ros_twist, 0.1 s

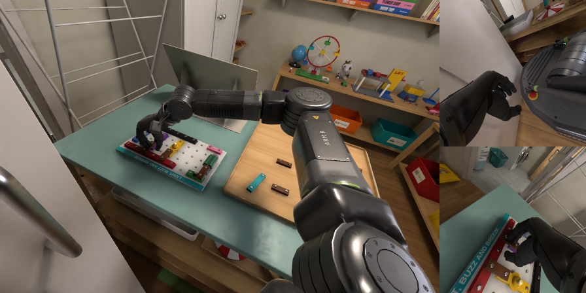R 603 -265 805, 3 1 -100, 90 43 3, 26, tips 15 25 125, 23 65 124, 6 67 124, -10 40 66, -22 39 60. L 22 256 439, 5 -17 -98, -84 53 -13, 31, tips 15 -23 124, 21 -70 126, 4 -70 125, -12 -71 122, -28 -73 109. Base. Head -45 34. Camera 150 -62 1246, 47 -59 -66, -69 -71 14

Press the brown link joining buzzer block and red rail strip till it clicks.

right_twist: {linear: {x: 0.000, y: -0.001, z: 0.026}, angular: {x: 0.00, y: 0.00, z: 0.00}}
right_gripper: {position: 0.032}
right_thumb: {thumb_x: 0.000, thumb_y: 0.000, thumb_z: 0.000}
right_index: {index_x: 0.000, index_y: 0.000, index_z: 0.000}
right_middle: {middle_x: -0.001, middle_y: 0.012, middle_z: 0.006}
right_ring: {ring_x: 0.000, ring_y: 0.000, ring_z: 0.000}
right_little: {little_x: 0.000, little_y: 0.000, little_z: 0.000}
left_twist: {linear: {x: 0.000, y: 0.000, z: 0.000}, angular: {x: 0.00, y: 0.00, z: 0.00}}
left_gripper: {position: 0.031}
left_thumb: {thumb_x: 0.000, thumb_y: 0.000, thumb_z: 0.000}
left_index: {index_x: 0.000, index_y: 0.000, index_z: 0.000}
left_middle: {middle_x: 0.000, middle_y: 0.000, middle_z: 0.000}
left_ring: {ring_x: 0.000, ring_y: 0.000, ring_z: 0.000}
left_little: {little_x: 0.000, little_y: 0.000, little_z: 0.000}
cmd_vel: {linear: {x: 0.000, y: 0.000}, angular: {z: 0.00}}
head: {pan: 0.00, tilt: 0.00}
